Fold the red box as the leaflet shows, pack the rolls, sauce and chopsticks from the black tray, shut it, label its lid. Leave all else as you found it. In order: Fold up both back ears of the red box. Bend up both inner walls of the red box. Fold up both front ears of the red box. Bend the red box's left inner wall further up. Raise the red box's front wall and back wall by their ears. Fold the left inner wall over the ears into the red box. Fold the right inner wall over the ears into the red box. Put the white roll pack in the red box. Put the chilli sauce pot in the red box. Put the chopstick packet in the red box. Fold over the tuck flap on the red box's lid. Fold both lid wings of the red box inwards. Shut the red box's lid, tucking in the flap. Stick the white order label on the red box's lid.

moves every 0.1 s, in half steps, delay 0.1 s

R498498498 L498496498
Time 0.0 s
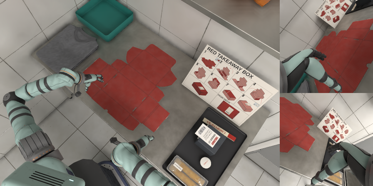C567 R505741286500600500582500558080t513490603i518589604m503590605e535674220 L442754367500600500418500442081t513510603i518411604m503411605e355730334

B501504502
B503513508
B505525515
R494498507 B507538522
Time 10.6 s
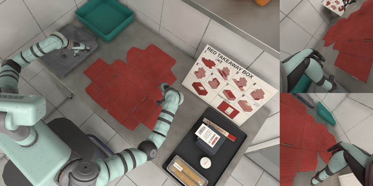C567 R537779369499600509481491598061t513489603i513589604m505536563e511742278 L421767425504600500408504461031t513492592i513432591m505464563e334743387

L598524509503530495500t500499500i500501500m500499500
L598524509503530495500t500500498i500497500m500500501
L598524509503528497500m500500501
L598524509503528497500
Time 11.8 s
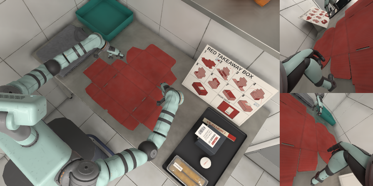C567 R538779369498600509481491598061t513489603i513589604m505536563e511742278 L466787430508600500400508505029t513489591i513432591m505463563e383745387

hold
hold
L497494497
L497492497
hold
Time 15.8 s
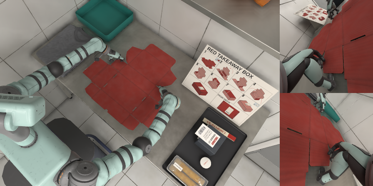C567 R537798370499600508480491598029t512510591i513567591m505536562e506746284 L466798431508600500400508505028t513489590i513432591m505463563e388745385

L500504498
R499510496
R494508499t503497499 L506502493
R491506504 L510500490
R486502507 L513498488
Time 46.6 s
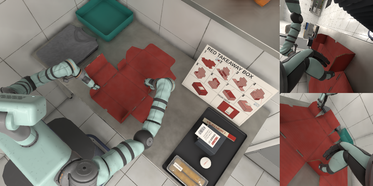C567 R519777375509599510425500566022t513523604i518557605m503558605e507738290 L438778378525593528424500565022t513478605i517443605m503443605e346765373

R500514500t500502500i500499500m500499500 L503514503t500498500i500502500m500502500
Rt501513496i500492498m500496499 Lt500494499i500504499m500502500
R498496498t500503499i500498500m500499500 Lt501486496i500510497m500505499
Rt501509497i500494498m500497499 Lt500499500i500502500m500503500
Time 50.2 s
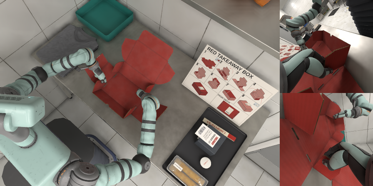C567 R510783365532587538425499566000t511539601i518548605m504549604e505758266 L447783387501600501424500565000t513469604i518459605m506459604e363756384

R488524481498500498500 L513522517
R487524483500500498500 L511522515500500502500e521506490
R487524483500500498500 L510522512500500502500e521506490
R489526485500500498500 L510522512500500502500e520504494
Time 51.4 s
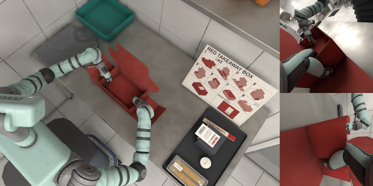C567 R505793359534585540424500565000t513539601i517548605m504547604e500764257 L452792393498600497424500565000t514469604i518459605m506459604e373757382

L500498500500500500500
hold
R500512498
hold
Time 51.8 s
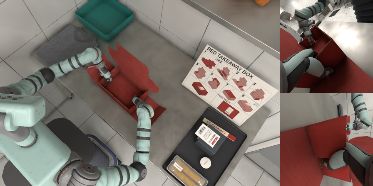C567 R505793359534585540424500565000t514539601i517549605m504547604e500764258 L452792393498600497424500565000t514469604i517459605m506459604e373756382

L500498498500500500500
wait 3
Lt501475488i498517491
Lt500487495i499509496m499504498
Lt500501500i499500500m500499500
Li500499500
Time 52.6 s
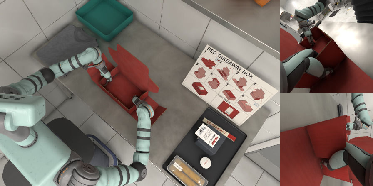C567 R505793360534585540424500565000t514539601i517549605m504547604e500764258 L453792393498600497424500565000t513469604i518459605m506459604e373756382

Lt500501500i500498500m501498500
Lt500501500i500498500m501498500
Lt500503500i500497500m501497500
Lt500504500i500492500m500493500
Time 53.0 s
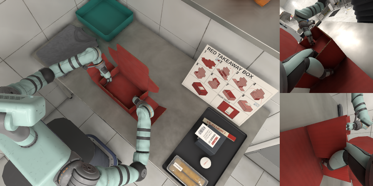C567 R505793360534585540424500565000t514539601i517549605m504547604e500764258 L452792393498600497424500565003t513472604i517457605m507456604e373757382

Lm499493500
Lt499500500m498495501
Li500496500
L500486500t500504500i500492500m498493500
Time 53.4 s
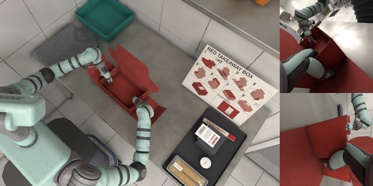C567 R505793360534585540424500565000t514539601i517549605m504547604e500764257 L452792393498600497424500565013t513475604i517450605m505449605e373757382

L500468502t500510500i500488500m498488500
L499444504502500500500t500509500m499490500
L500416500
L498410502498494500500
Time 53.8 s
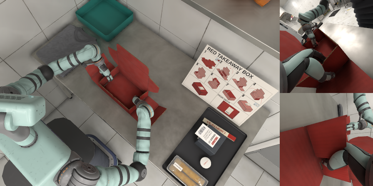C567 R505793360534585540424500565000t514539601i517549605m504547604e500764257 L452783394498600498424500565032t513483604i517438605m504439605e372754384

L494422507492484500500
L492442510487476501500
L489460512486472499500
L489476514484468499500
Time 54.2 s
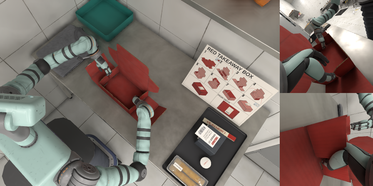C567 R505793360534585540424500565000t514539601i517549605m504547604e500764257 L451768395499600491416503554034t512484604i517437605m504438605e369746390

L488484516484468500500t500501500m500499500e478508497
L489486514486468499500t500506500i500494500m500494500
L487490512486468499500t500504500i500496500m500495500
L487492512486468499500t500505500i500495500m500495500
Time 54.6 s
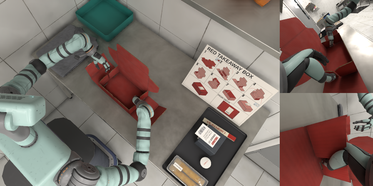C567 R505793360534585540424500565000t514539601i517549605m504547604e500764257 L448765398503598480405509531040t512487604i517434605m504434605e364747390

L489490512486468499500t500502500
L489492512485468501500t500505500i500495500m500496500
L487492512485466501500t500503500i500498500
L487492512484468499500t500505500i500496500m500496500
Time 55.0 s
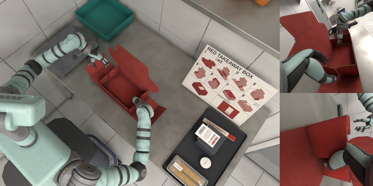C567 R505793360534585540424500565000t514539601i517549605m504547604e500764257 L446763401508596472401511509047t512490604i517431605m504431605e357748389

L487492513486468499500t500506500i500496500m500496500
L487492513486468499500i500495500m500496500
L487492512486468499500t501509500i500491500m500491500
L487492513485468501500t501511500i500489500m500489500
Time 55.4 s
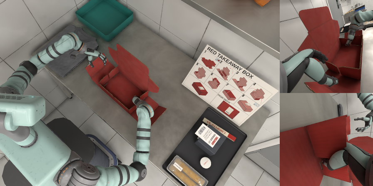C567 R505793360534585540424500565000t514539601i517549605m504547604e500764257 L443761404518591463403511479059t512497604i517425605m504425605e351749388

L484494515485468501500m500491500e479508491
L484494515486468499500e478508489
L482496517486468499500t500501500e475504491
L477498520486468499500
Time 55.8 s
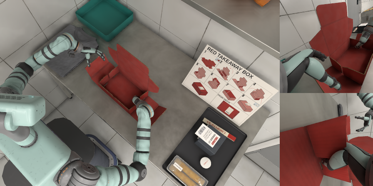C567 R505793360534585540424500565000t514539601i517549605m504547604e500764258 L440760408528587459411508455080t513507604i517415605m503415605e345750386

L473502523485468501500
L464512533487472501500
L449526546490480500500
L447530548494488499500
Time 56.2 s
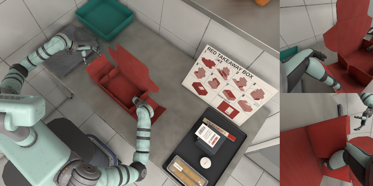C567 R505793360534585540424500565000t514539601i517549605m504547604e500764258 L434762413537583458422503438080t513507604i517415605m503415605e338750384

L457528540
L474518523
L490506508
hold
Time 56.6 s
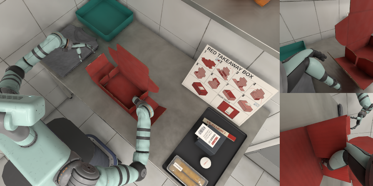C567 R505793360534585540424500565000t514539601i517549605m504547604e500764258 L424768422540581457425502433080t513507604i517415605m503415605e333751382

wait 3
L502498498
L505498497
hold
hold
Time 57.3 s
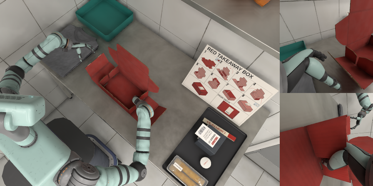C567 R505793360534585540424500565000t514539601i517549605m504547604e500764258 L424768422539581458425501433080t513507604i517415605m503415605e333751382

L502502498
L505520495503498497500e507524485
L506544493508498493500
L508560492510498490500
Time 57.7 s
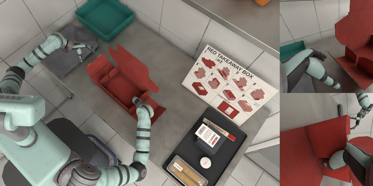C567 R505793360534585540424500565000t514539601i517549605m504547604e500764258 L425770422540581458426503433080t513507604i517415605m503415605e334753380

L510566490511498486500
L513560487517498479500
L513546487520498474500
L514534485520498474500
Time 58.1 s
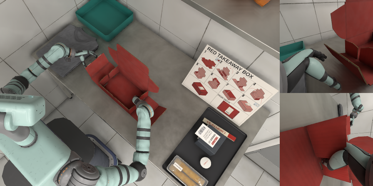C567 R505793360534585540424500565000t514539601i517549605m504547604e500764258 L427784420550580466428517433080t513507604i517415605m503415605e336764370

L518528482520496476500
L526516475514496485500
L533504470506498491500t500499500i500501500
L533494472509494486500m500501500
